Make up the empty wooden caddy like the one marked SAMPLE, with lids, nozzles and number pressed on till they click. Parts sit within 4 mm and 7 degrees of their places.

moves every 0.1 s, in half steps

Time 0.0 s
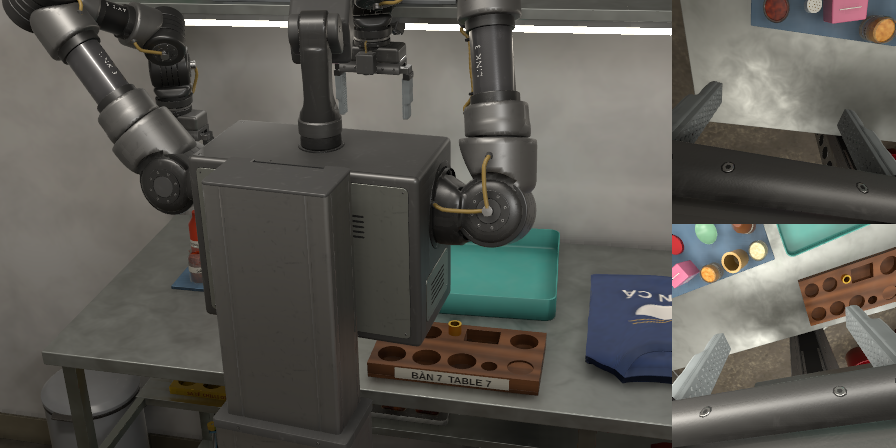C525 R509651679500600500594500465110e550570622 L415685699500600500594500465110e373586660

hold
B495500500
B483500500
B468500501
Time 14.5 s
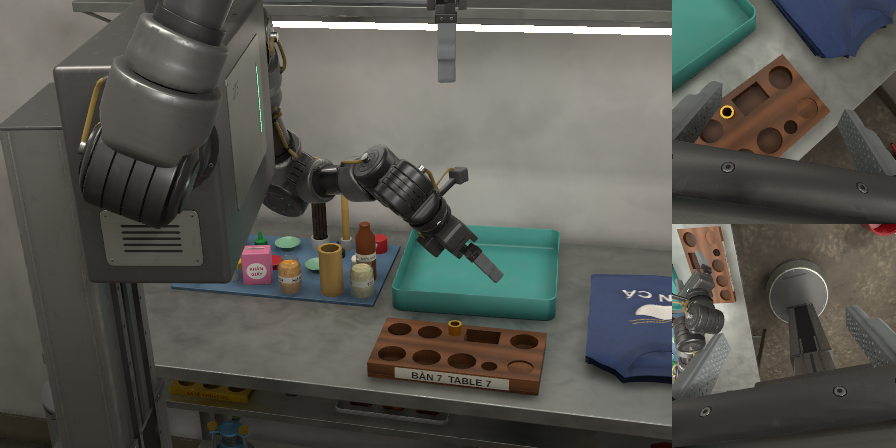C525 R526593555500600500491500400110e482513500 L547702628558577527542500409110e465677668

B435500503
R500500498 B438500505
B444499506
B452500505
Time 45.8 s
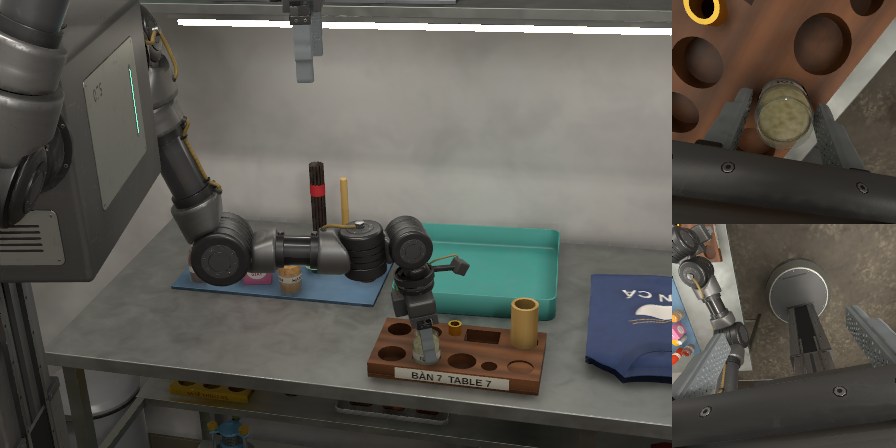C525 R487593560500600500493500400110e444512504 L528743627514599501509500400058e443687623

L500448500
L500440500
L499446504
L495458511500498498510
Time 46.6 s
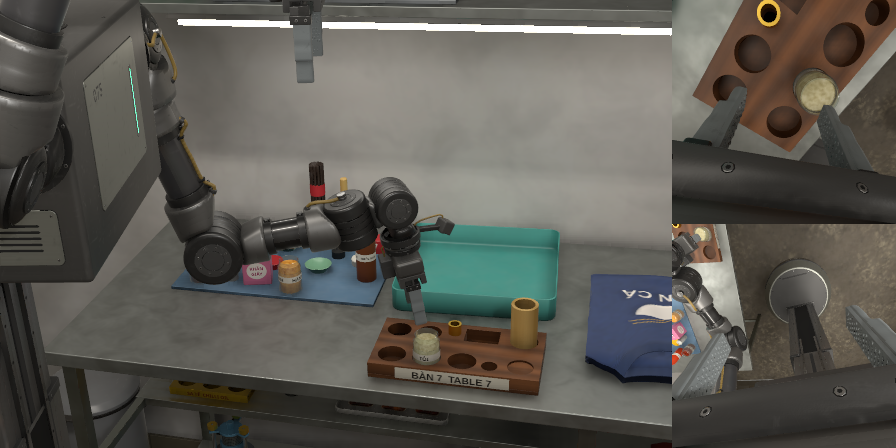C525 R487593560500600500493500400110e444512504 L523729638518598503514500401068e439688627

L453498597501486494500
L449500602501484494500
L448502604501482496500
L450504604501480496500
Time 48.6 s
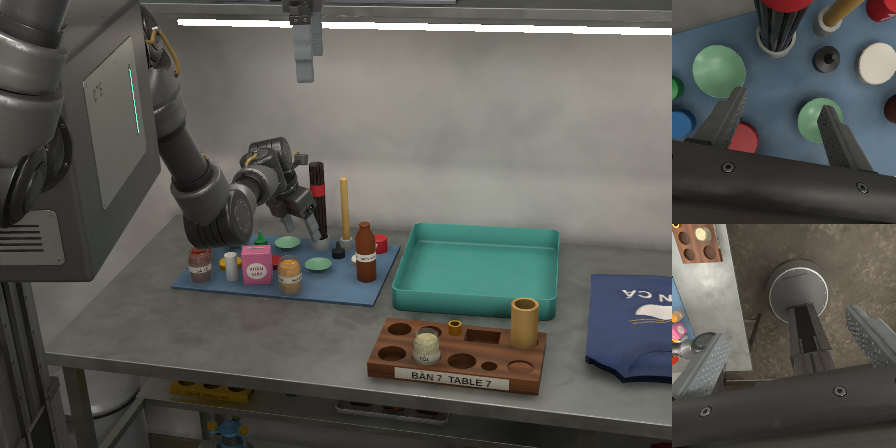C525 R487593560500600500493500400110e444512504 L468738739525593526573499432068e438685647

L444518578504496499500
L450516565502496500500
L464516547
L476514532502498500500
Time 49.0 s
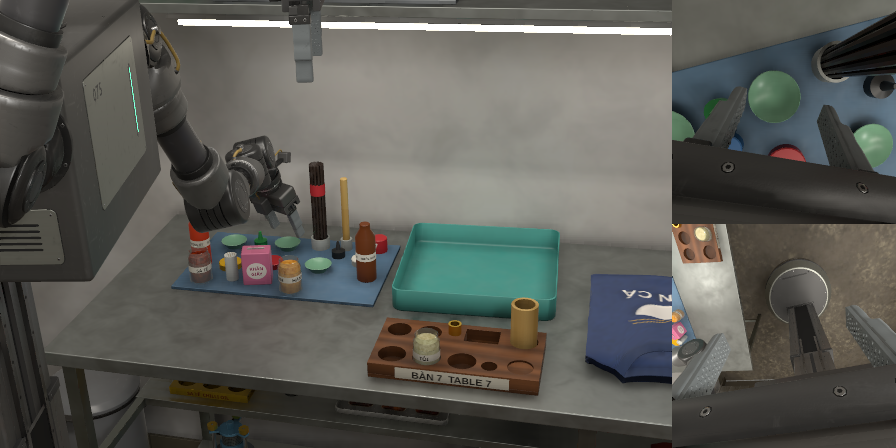C525 R487593560500600500493500400110e444512504 L459741751525593527575500433068e437681659

L488510516
hold
hold
hold
hold
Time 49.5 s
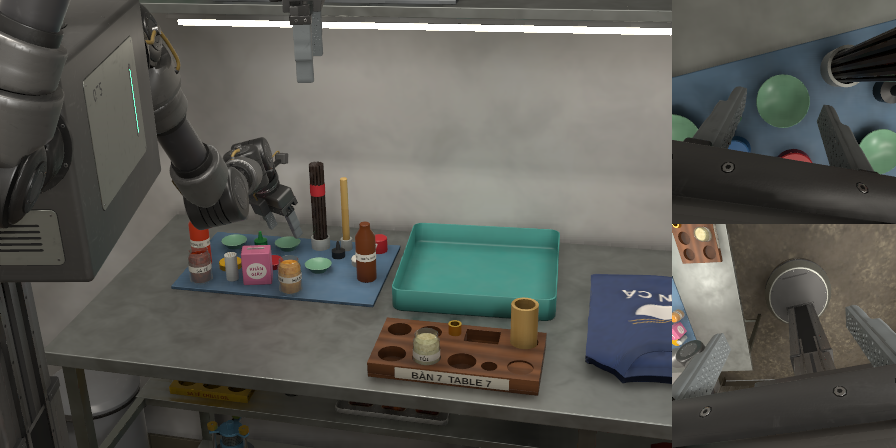C525 R487593560500600500493500400110e444512504 L458742753525593528575500434068e436681661

L502508500
L504518499
L502530500
L500534500
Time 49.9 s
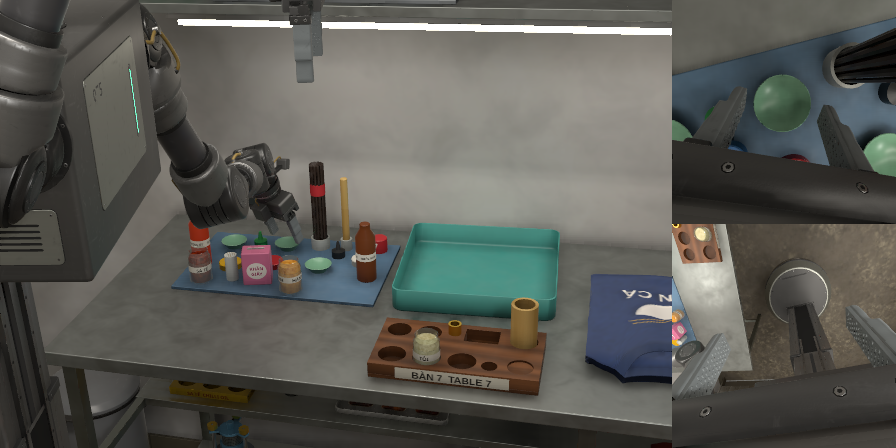C525 R487593560500600500493500400110e444512504 L459746753525593528575500434068e436680661

L500528500
L500516500
hold
hold
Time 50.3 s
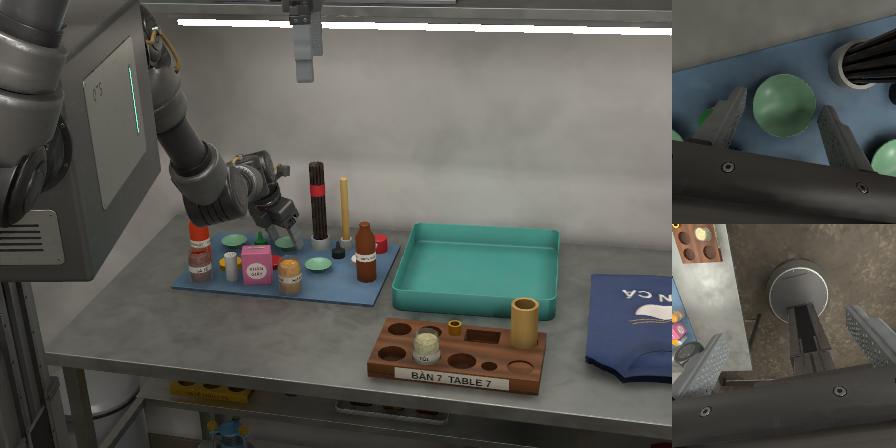C525 R487593560500600500493500400110e444512504 L459749753525593528575500434068e436680662

hold
L500500500500500498487
L500502500
hold
hold
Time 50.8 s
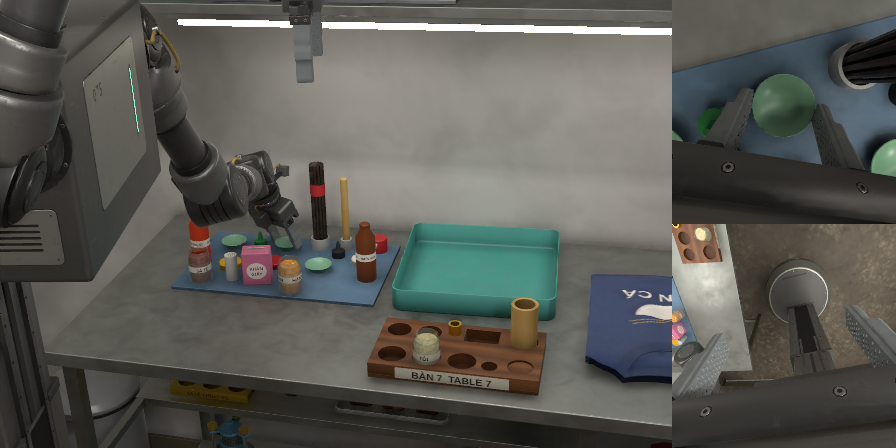C525 R487593560500600500493500400110e444512504 L459749753525593528575500434057e436680662

hold
hold
L502482498500502502497
L501464494498502502500
L505448479498502502500
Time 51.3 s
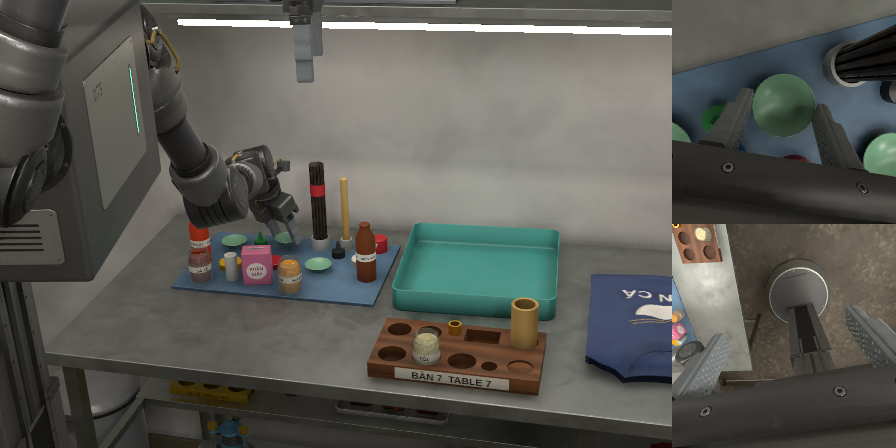C525 R487593560500600500493500400110e444512505 L459745752525593527574500433057e436681661

L511444462496502503500
L522448438496504503500
L528452422496504503500
L533462405496504503500
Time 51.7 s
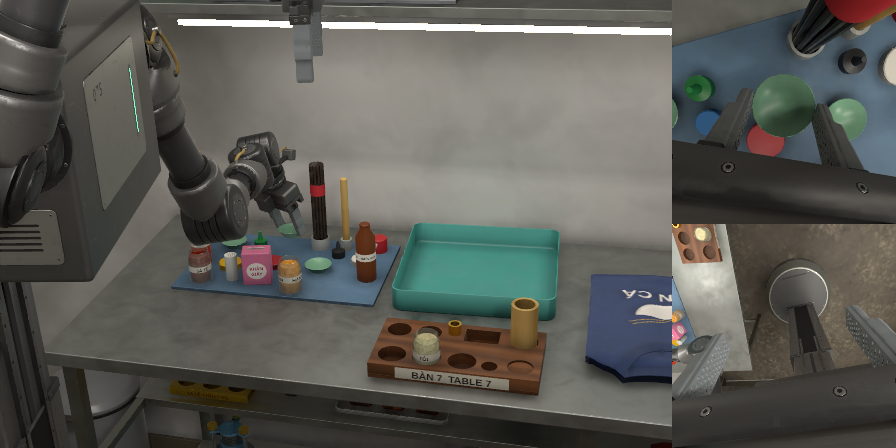C525 R487593560500600500493500400110e444512505 L463735739523594525573500432057e436684651

L538466398496504503500
L544474393498506502500
L546480393498508502500
L548486392498508500500
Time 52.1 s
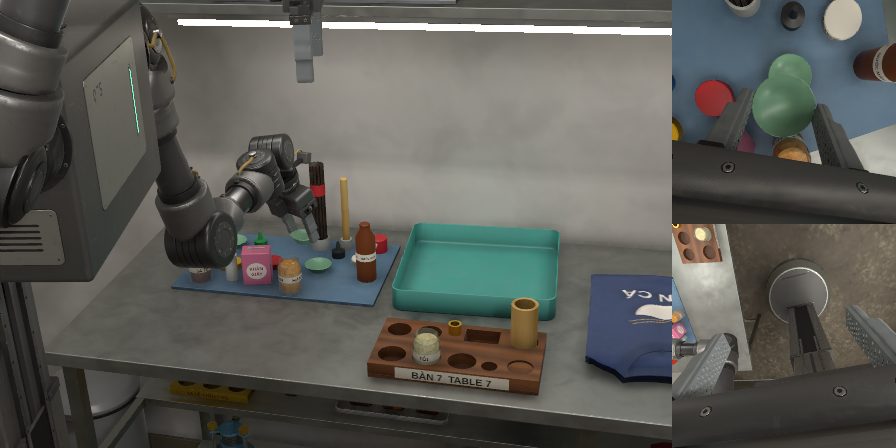C525 R487593560500600500493500400110e444512505 L472730719523595523570500429057e432689636

L550488394498508500500
L554492394498510500500
L557494397498512500500
L559496401498512500500
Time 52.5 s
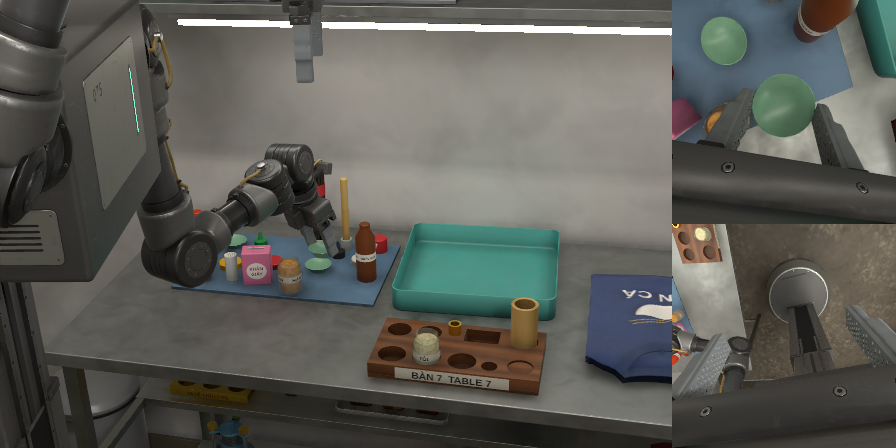C525 R487593560500600500493500400110e444512505 L482728698524595521565500424057e423691627

L563496402500512500500
L568498404500514500500
L572498405500516498500
L574500409500516498500
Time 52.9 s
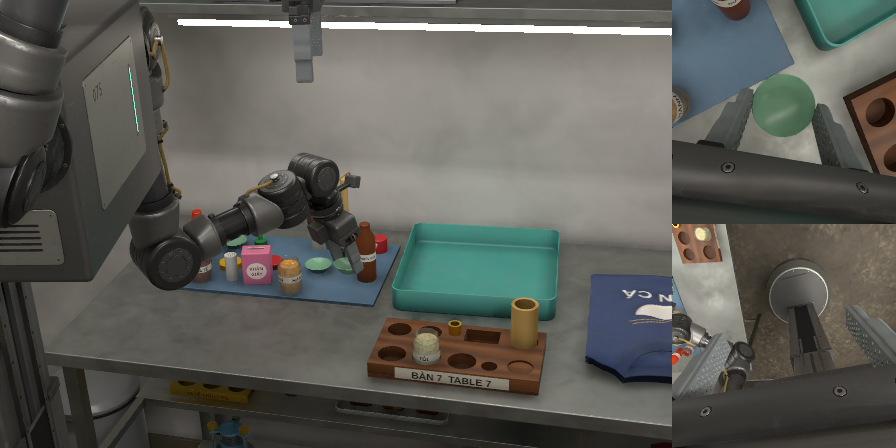C525 R487593560500600500493500400110e444512505 L496727679526595519558500418057e417692629

L577498411500516498500
L579500414500518498500
L583498416500518498500
L586496418500518498500
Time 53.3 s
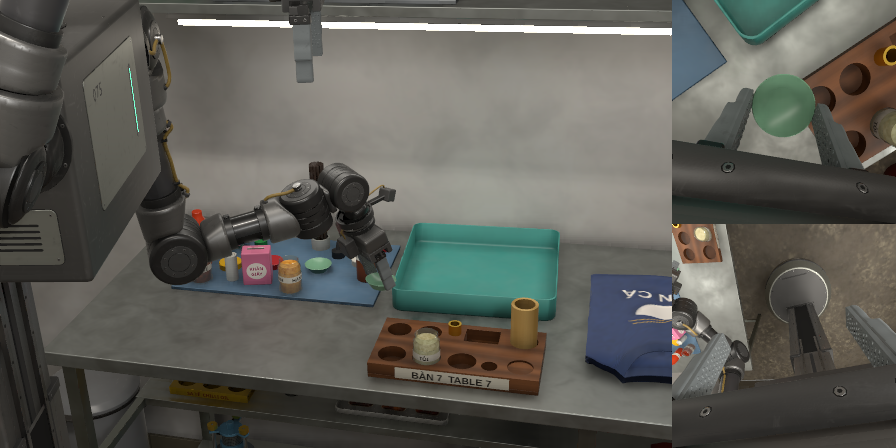C525 R487593560500600500493500400110e444512504 L511727662529595516548500412057e421691633

L588494419500518498500
L588494421500518498500
L588492423500516498500
L590490423500516498500
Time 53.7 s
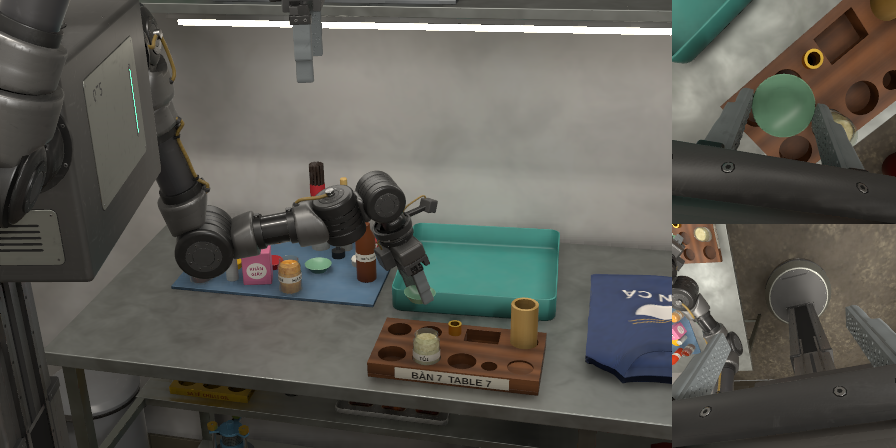C525 R487593560500600500493500400110e444512504 L528726646531594513538500407057e434689634

L591488425500516498500
L591488425500518498500
L591490427500516498500
L593496429502516498500
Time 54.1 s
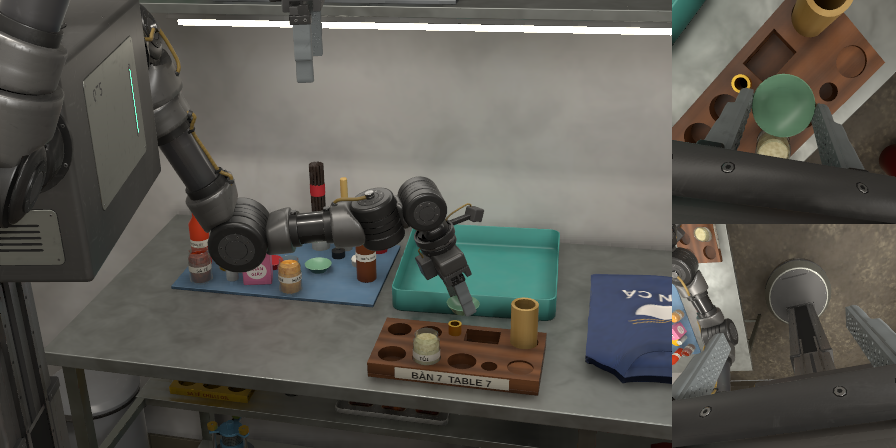C525 R487593560500600500493500400110e444512504 L547724632533594509527500404057e450684629

L591502431502516498500
L586514436499514496500
L577526443499512496500
L559544456499510496500
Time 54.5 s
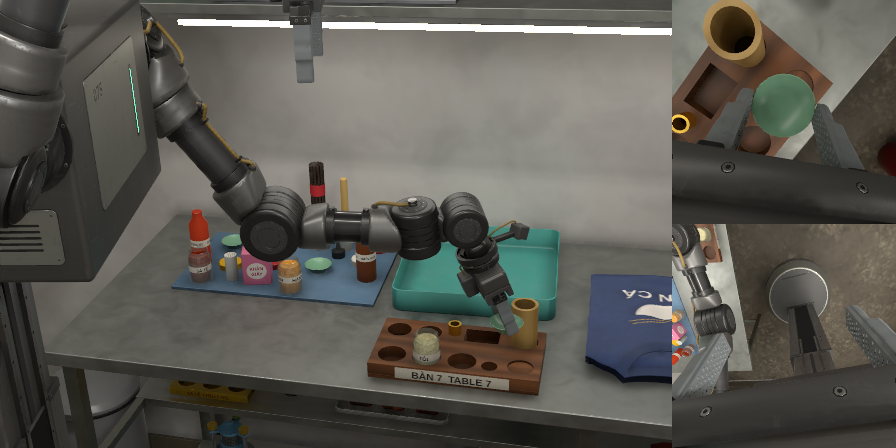C525 R487593560500600500493500400110e444512505 L563728619535593507518500402057e465676622

L540554470499508496500
L520554485499506496500
L507544495
L500528500
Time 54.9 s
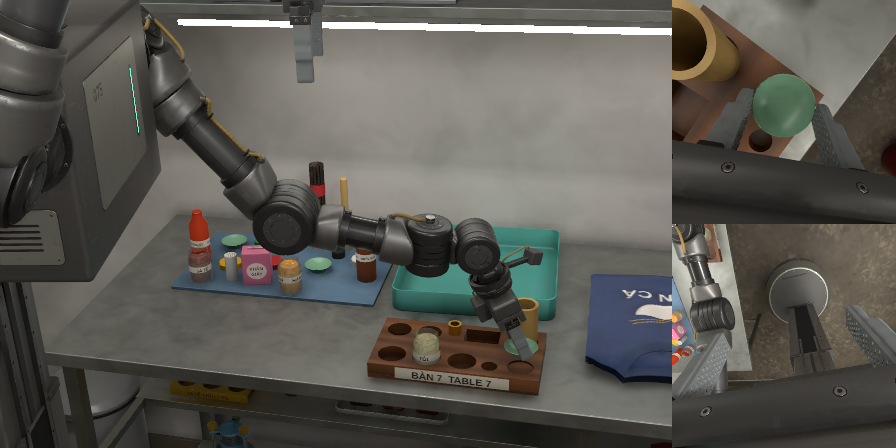C525 R487593560500600500493500400110e444512504 L567738616537593506515500401057e471672619

hold
hold
hold
L500510498
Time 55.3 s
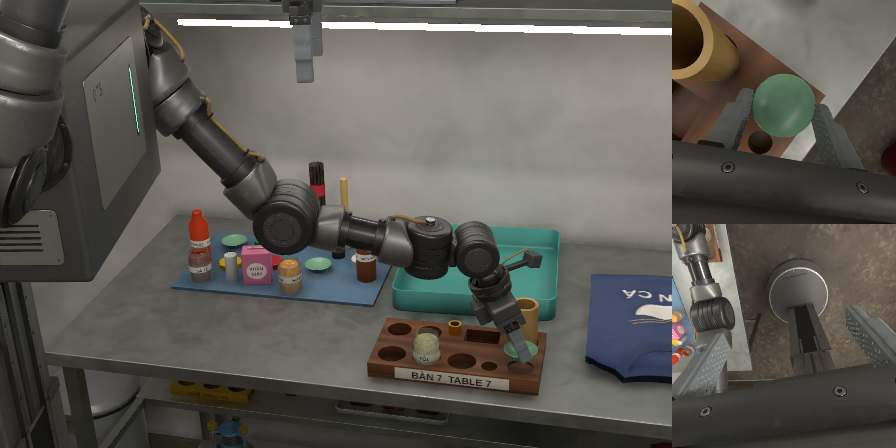C525 R487593560500600500493500400110e444512504 L567738616537593505515500401057e471672619

L502520498
L502522500
L502518500
L500518500
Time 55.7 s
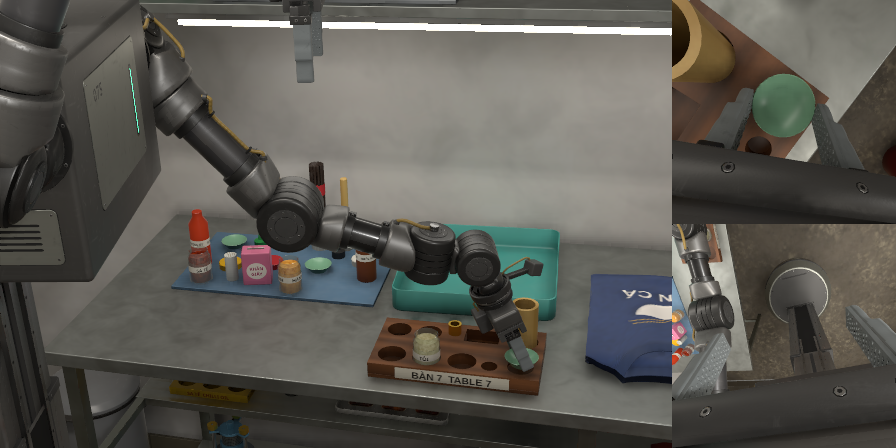C525 R487593560500600500493500400110e444512504 L568743616537593505515500401057e472671618

L498518500
L498514500
L500508500
hold
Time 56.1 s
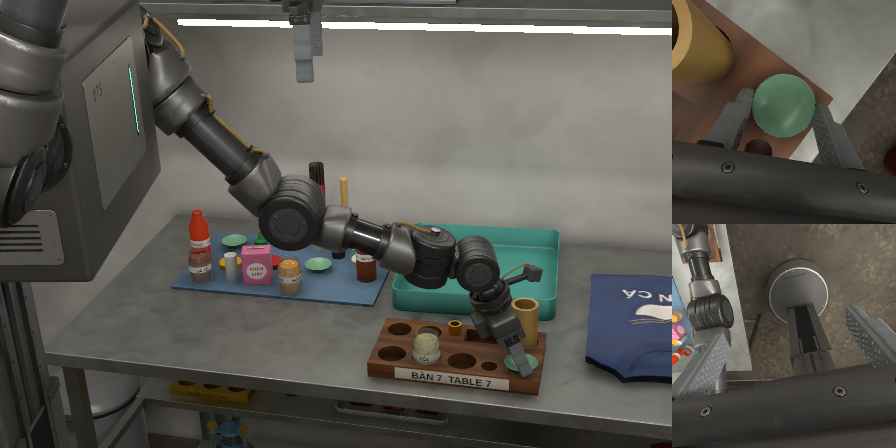C525 R487593560500600500493500400110e444512504 L568745616537593505515500401057e473670618

hold
hold
L500502500500500500511
hold
hold
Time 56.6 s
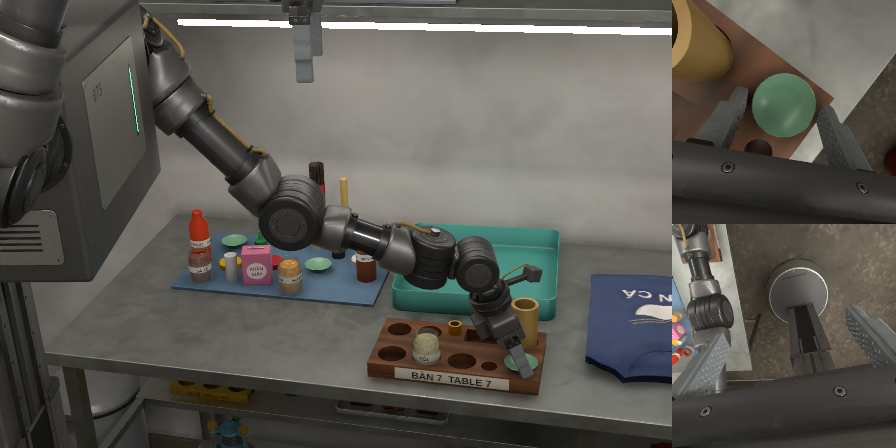C525 R487593560500600500493500400110e444512504 L567745616537593505515500401068e473670618

hold
L500496500
L500480498
L500460500
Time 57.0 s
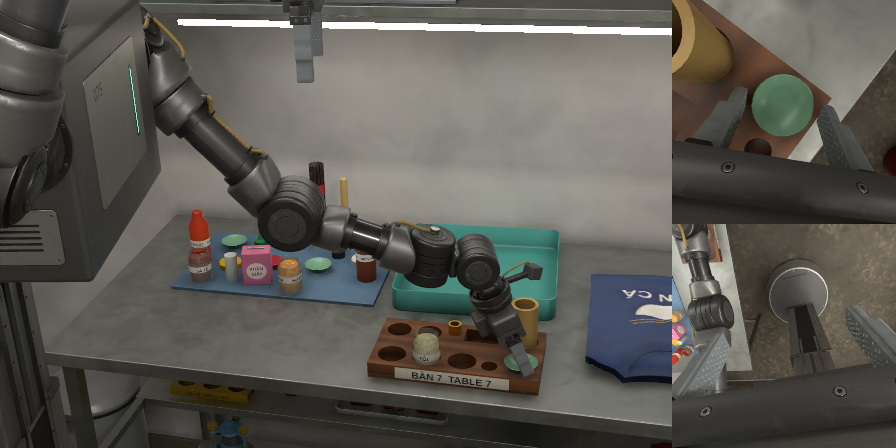C525 R487593560500600500493500400110e444512504 L568743616538593505515500401068e473670618

L498440500
L496428503
L495420505500496500500
L490422514500492500500
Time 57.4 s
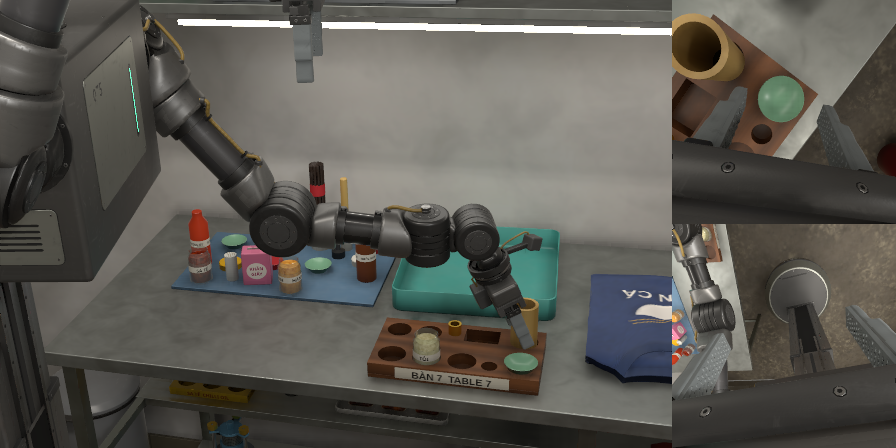C525 R487593560500600500493500400110e444512504 L567729617538592506516500401068e469673619

L476436530500488502500
L460452548500484502500
L441476567500480502500
L429490582500478502500
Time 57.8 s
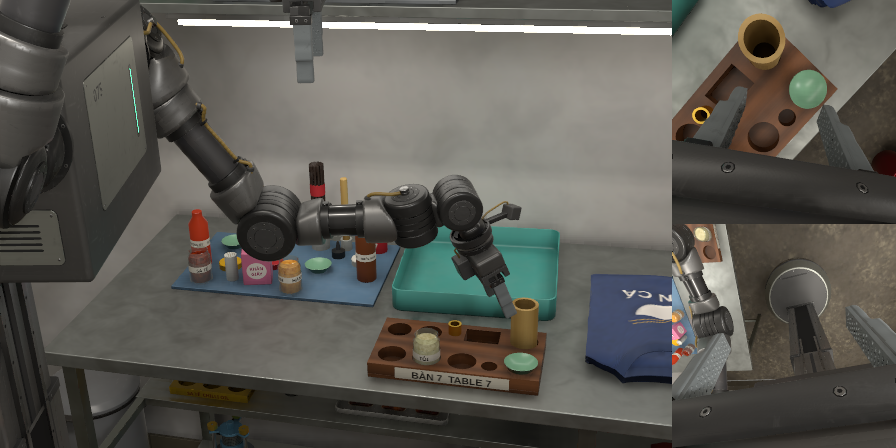C525 R487593560500600500493500400110e444512504 L558720627536593510528500404068e463677625

L422506592500476502500
L420512594500472502500
L418518592498470502500
L417518590498468502500
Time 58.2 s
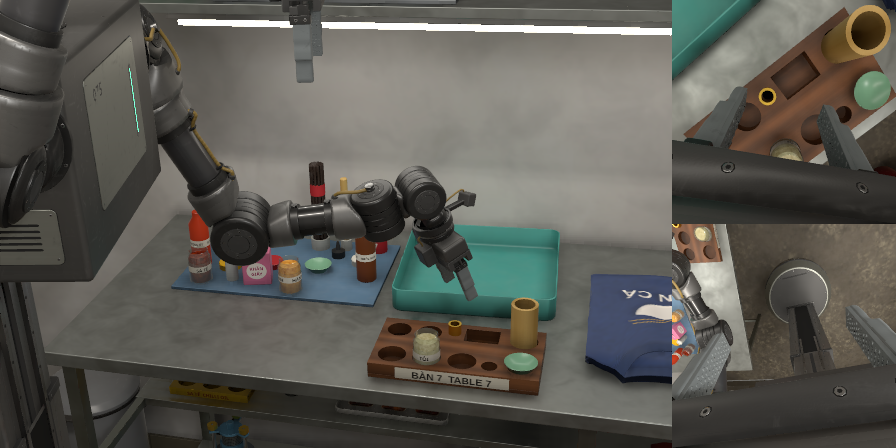C525 R487593560500600500493500400110e444512504 L542722645532593516545499411068e450684634

L417520590501468504500
L417518590501466504500
L416516590498464502500
L414512591498462502500
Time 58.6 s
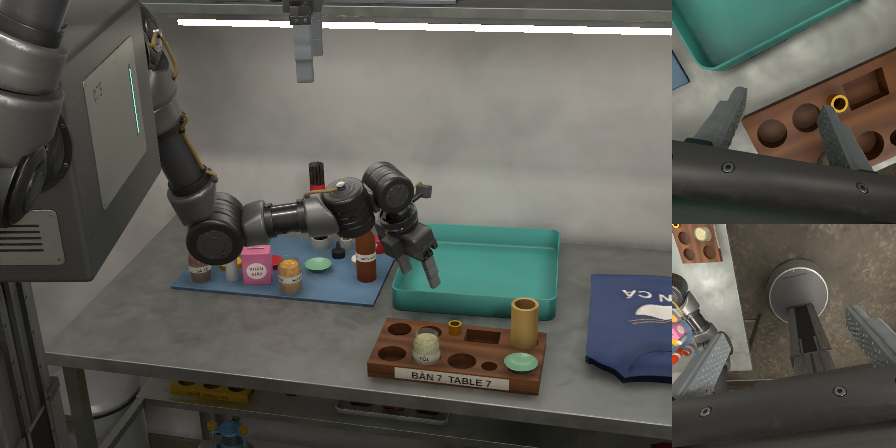C525 R487593560500600500493500400110e444512504 L526726663526594522565500424068e438687641

L413508589498462502500
L413504587498460502500
L413504587498460502500
L413502587499458504500
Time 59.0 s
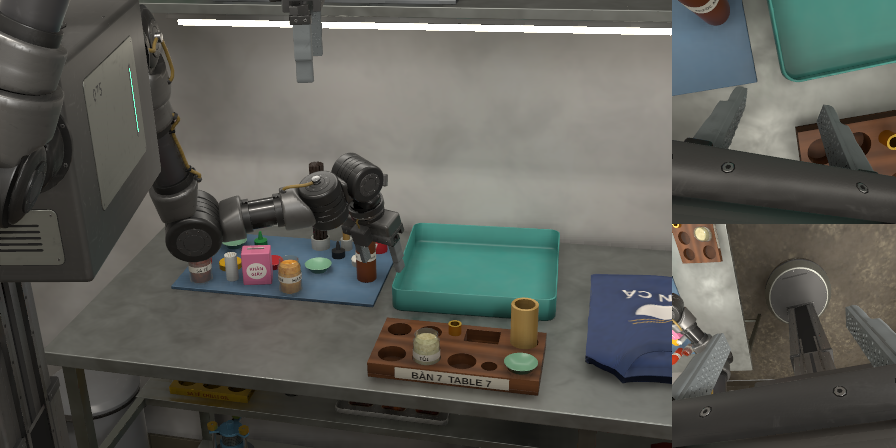C525 R487593560500600500493500400110e444512504 L508727681518595526583499444068e427688647

L413500585498458502500
L413498585498458502500
L412498583496458503500
L412496583496458503500
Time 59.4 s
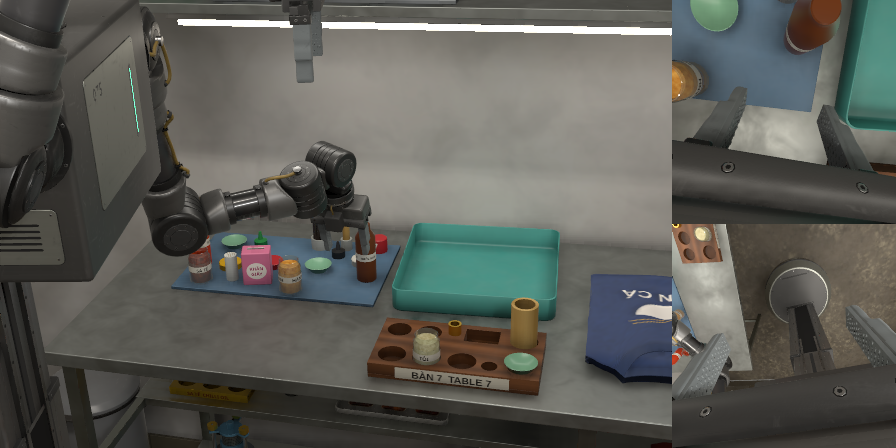C525 R487593560500600500493500400110e444512504 L491726698509596528596500470068e419687652

L410498583498458502500
L410500583498460500500
L410502583498460500500
L410504583498460500500
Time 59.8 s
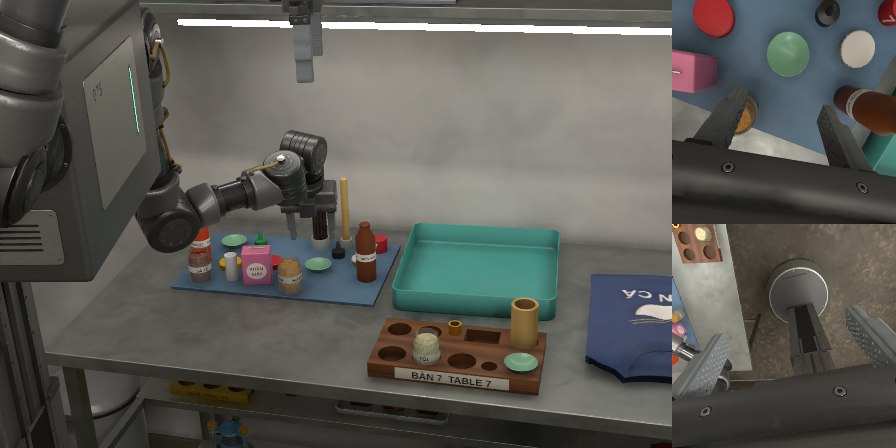C525 R487593560500600500493500400110e444512504 L473727714501596528600499498068e414686655

L412506583498462502500
L412510583498464502500
L412512583498466500500
L412516583500466500500
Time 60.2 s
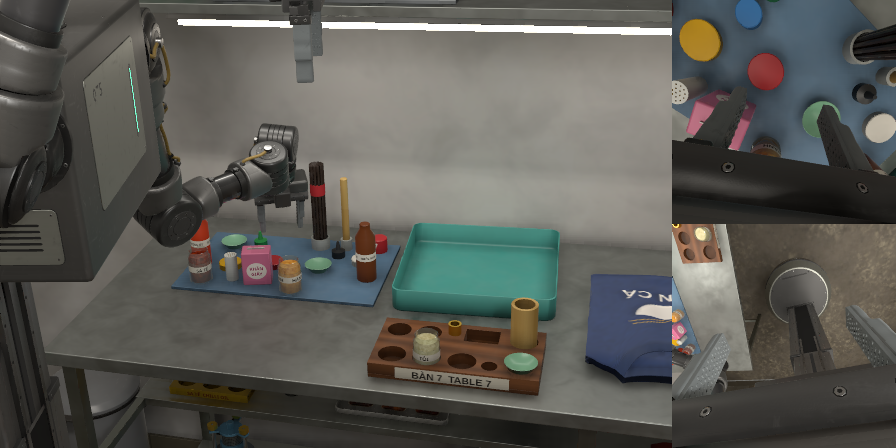C525 R487593560500600500493500400110e444512504 L456729731494597525597500523068e414685658

L413518585500468500500
L414522582500470500500
L416526582500472500500
L422530577500474502500
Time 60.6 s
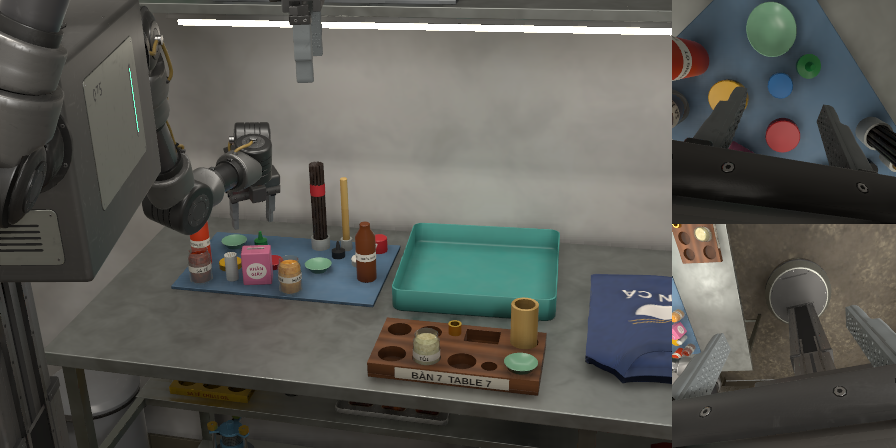C525 R487593560500600500493500400110e444512504 L439733747490597523591500542068e418683663

L431530568500476502500
L443532556502480502500
L463534537502486500500
L477532523502490502500
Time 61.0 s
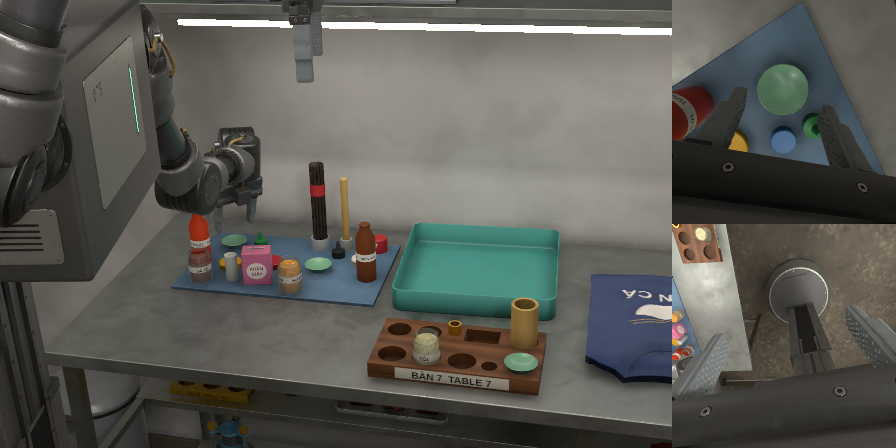C525 R487593560500600500493500400110e444512504 L429740757487597521584500554068e422678671

L491520511
hold
hold
L500498500
hold
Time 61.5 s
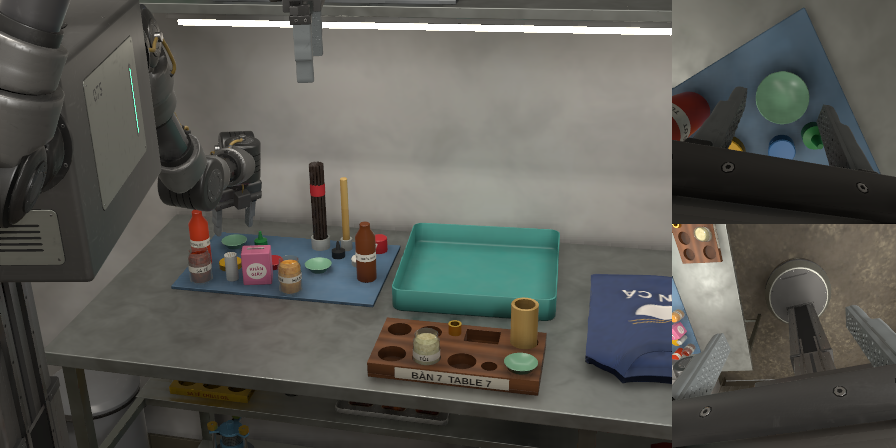C525 R487593560500600500493500400110e444512504 L428742758485597522584500555068e424677673

hold
L498508500
L498516502500500498500
L500522502
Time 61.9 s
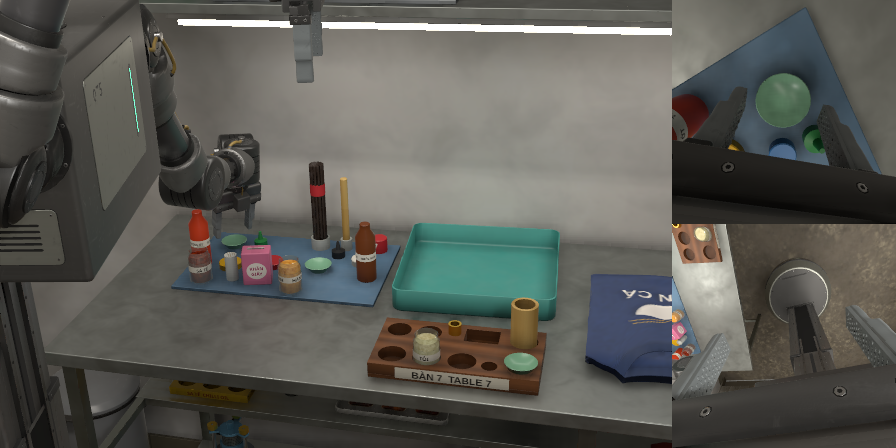C525 R487593560500600500493500400110e444512504 L428744758486597522584500555068e424677673

L500524502
L502524500
L502522498
L500516498
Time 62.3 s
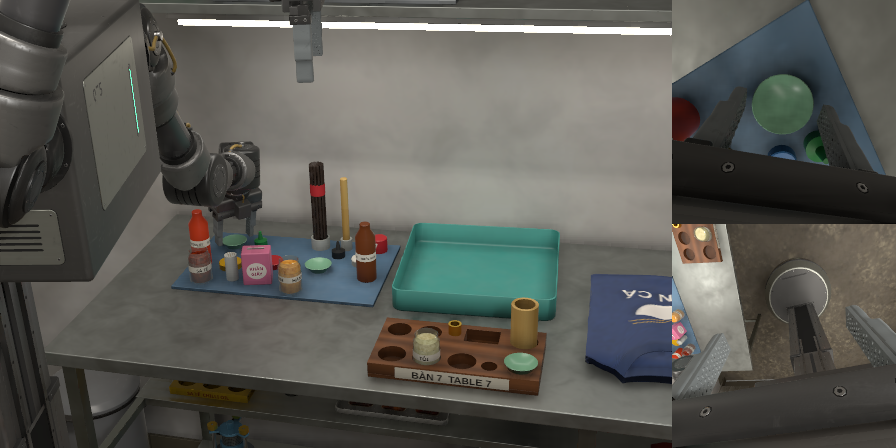C525 R487593560500600500493500400110e444512504 L428749758486597522584500555068e426676674

L498510500
hold
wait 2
L500500498500500500488
hold
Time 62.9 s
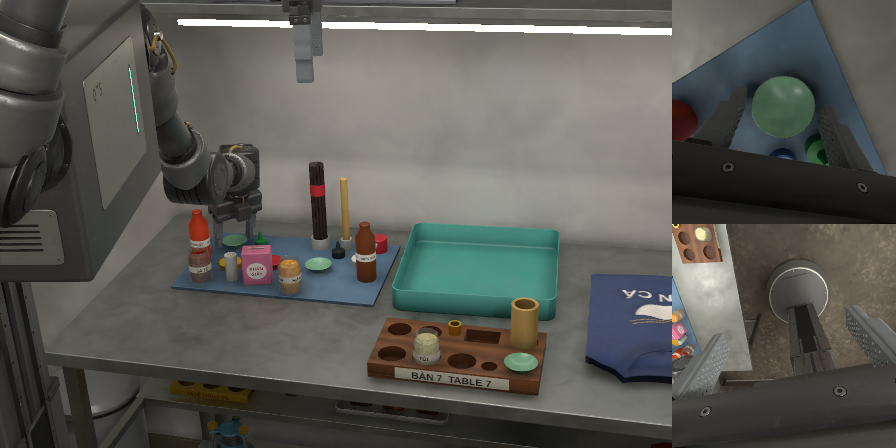C525 R487593560500600500493500400110e444512504 L428750758486597522584500555068e426676674

hold
hold
hold
L500500500500500500497
hold
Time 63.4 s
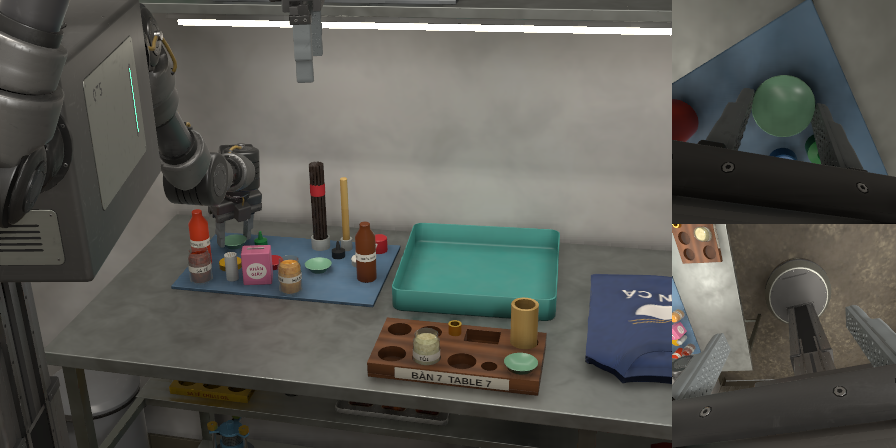C525 R487593560500600500493500400110e444512504 L428750758486597522584500555056e426676674

L500500500500500500490
hold
hold
L502482500500502500507
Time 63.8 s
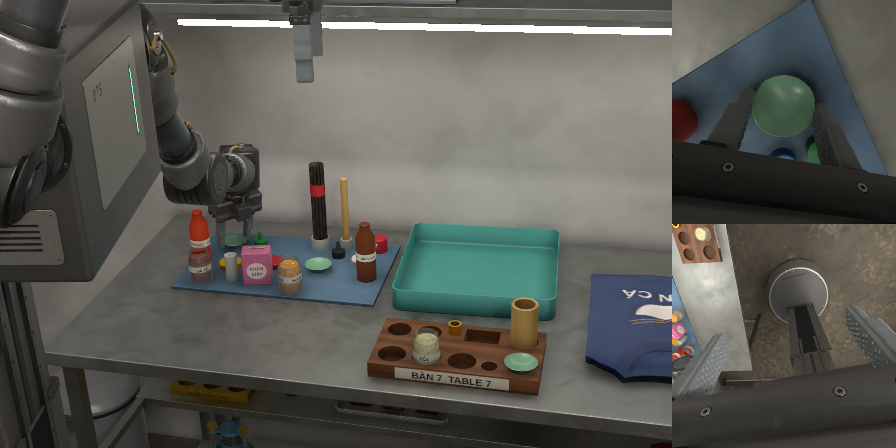C525 R487593560500600500493500400110e444512504 L428750758486597522584500555055e426676674

L504462497500506500500
L509442489500510500500
L515434478500514500500
L531430461500520500500
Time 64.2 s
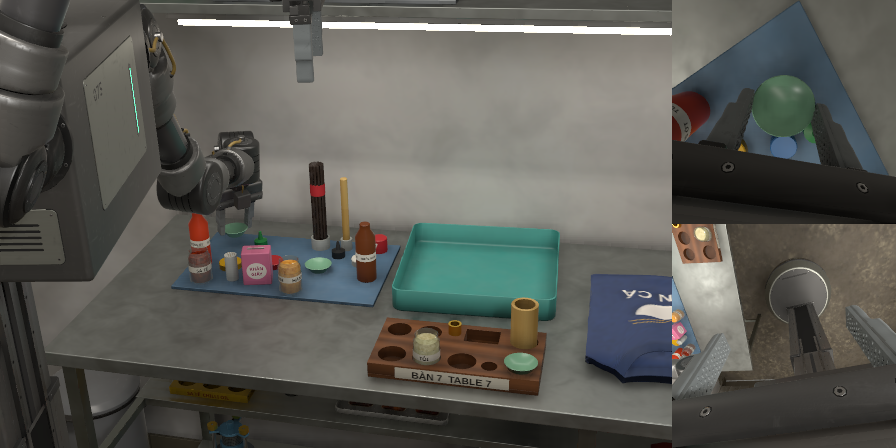C525 R487593560500600500493500400110e444512505 L430740756488597523587499550055e422679670

L547434443500524500500
L561446427498528500500
L569458416498530500500
L573468411498532500500
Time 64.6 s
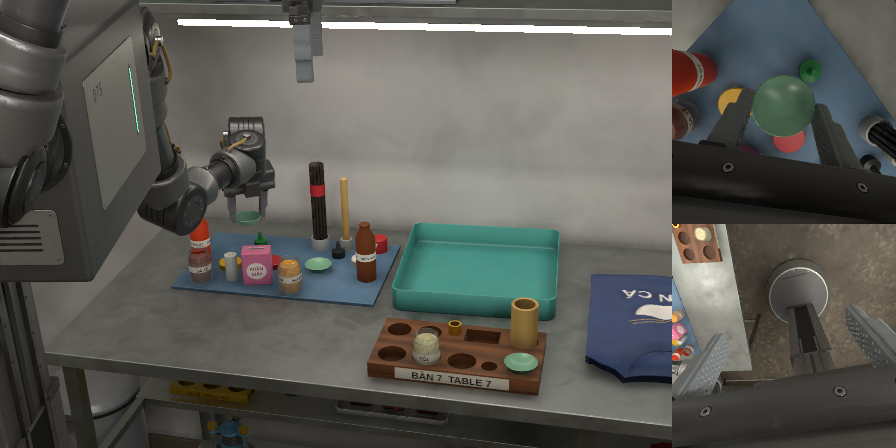C525 R487593560500600500493500400110e444512505 L440729743492597525594500533055e415683662

L574476407498534500500
L576484407498536498500
L576488407500536498500
L576492405500538500500
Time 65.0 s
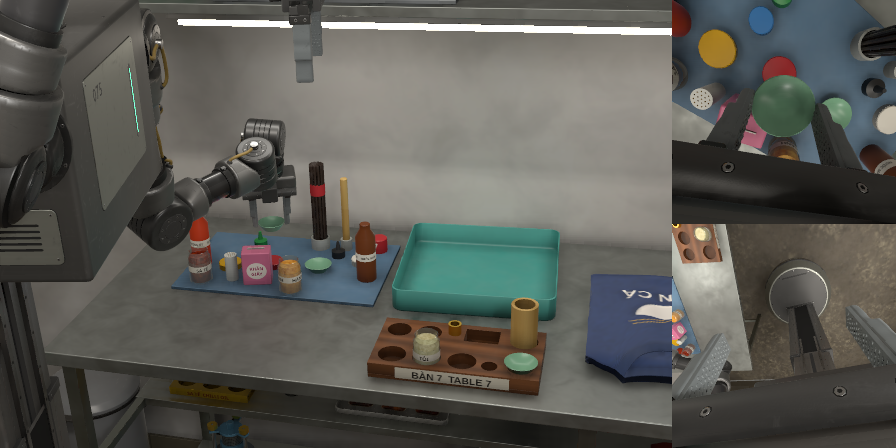C525 R487593560500600500493500400110e444512505 L455725725498597526599500510055e409686655

L576494405500538500500
L576498405498540500500
L576498407498540500500
L576498405498542500500
